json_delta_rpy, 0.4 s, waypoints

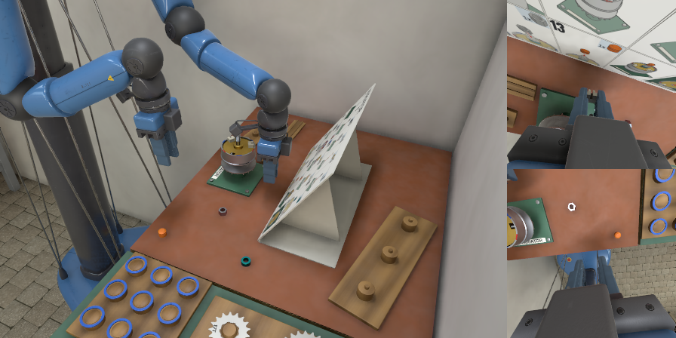R 357 -179 175, 9 2 -100, -5 -100 -2, 24. L 555 -33 59, 1 0 -100, 4 -100 0, 16. Base. Camera 752 -804 704, -24 75 -62, 95 31 1

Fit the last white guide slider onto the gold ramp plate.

{"right": {"position": {"x": -0.1, "y": 0.0, "z": 0.1}}, "left": {"position": {"x": -25.4, "y": -9.6, "z": 40.4}, "rotation": {"roll": 0.2, "pitch": 0.5, "yaw": -26.0}, "grip": 0.00}, "base": {"forward": -0.1, "left": 0.0, "turn_left": 0.0}}
